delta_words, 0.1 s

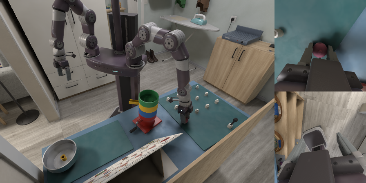R -515 529 808, -9 99 -12, -81 0 58, 94. L 301 712 570, 18 97 -17, -67 0 -74, 42. Base. Camera 740, -1 64 77, 100 1 0

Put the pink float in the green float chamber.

R right 0 L left 1 up 14 tipaway 0 close 2 B500500500
